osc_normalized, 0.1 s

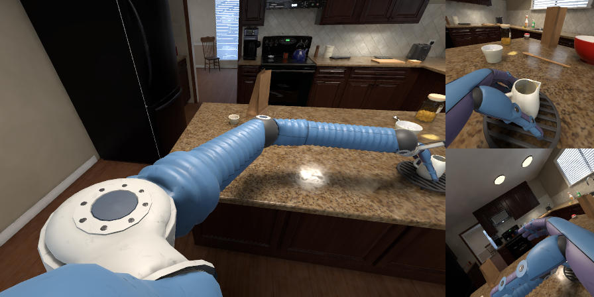R 670 11 429, 4 100 -6, 97 -2 24, 116, tips 15 -27 139, 23 111 142, 6 111 142, -11 112 137. L 1021 45 53, 29 -65 -70, -93 -38 -4, 88, tips 14 10 143, 23 -92 143, 6 -94 143, -11 -90 138. Head 54 34. Camera 58 72 549, 47 67 -58, 81 -58 -2

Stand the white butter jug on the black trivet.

[0.000, 0.000, 0.000, 0.000, 0.000, 0.000, -1.00, 0.000, 0.000, 0.000, 0.000, 0.000, 0.000, 0.000, 0.000, 0.000, 0.000, 0.000, 0.000, 0.000, 0.000, 0.000, 0.000, 0.000, 0.000, -0.66, 0.001, 0.006, -0.001, 0.000, 0.000, 0.000, 0.000, 0.000, 0.000, 0.000, 0.000, 0.000, 0.000, 0.000]
